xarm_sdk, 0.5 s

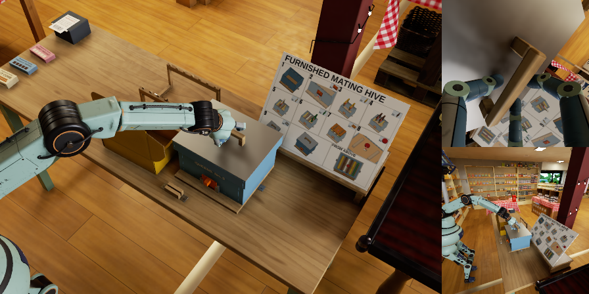R 747 -268 206, 62 6 -78, 78 6 62, 35, tips 0 -27 146, 21 12 146, -21 12 146. Base. Camera -1 -845 1284, 48 40 -78, 64 -77 0
arm.set_servo_cartesian([747.3, -267.8, 205.6, 141.4, -0.7, 95.0])
arm.set_gripper_position(207)
arm.move_thumb(0.0, -26.7, 145.8)
arm.move_index(21.3, 12.2, 145.5)
arm.move_middle(-21.3, 12.3, 145.7)
base.move(0.0, 0.0, 0.0)

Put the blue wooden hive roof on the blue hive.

arm.set_servo_cartesian([743.0, -267.4, 206.7, 141.6, -0.8, 95.0])
arm.set_gripper_position(285)
arm.move_thumb(0.0, -33.7, 146.7)
arm.move_index(27.4, 15.2, 146.2)
arm.move_middle(-27.5, 15.3, 146.1)
